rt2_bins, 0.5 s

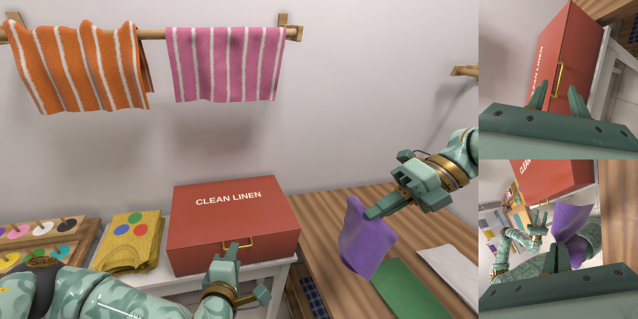R 436 -275 336, -11 71 -70, 10 -69 -72, 3. L 442 11 170, 89 -19 -41, -43 -8 -90, 40. Base. Head 0 34. Camera 158 0 662, 83 0 -57, 0 -100 0

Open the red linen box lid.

0 128 128 128 128 128 128 254 153 123 115 128 128 128 162 128 128 128 128 128
